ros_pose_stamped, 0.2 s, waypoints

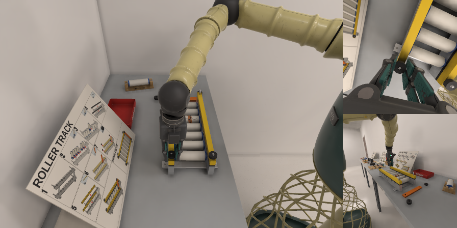R 625 131 109, 1 1 -100, -90 -44 -1, 25. Base. Camera 466 578 665, 26 -73 -63, -93 -36 2
pose: {position: {x: 0.6254, y: 0.1312, z: 0.1085}, orientation: {x: -0.847, y: 0.531, z: -0.002, w: 0.005}}
gripper: {position: 0.0245}
base: {forward: 0.0000, left: 0.0000, turn_left: 0.000}

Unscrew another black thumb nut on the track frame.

pose: {position: {x: 0.6246, y: 0.1310, z: 0.1086}, orientation: {x: -0.872, y: 0.489, z: -0.001, w: 0.003}}
gripper: {position: 0.0000}
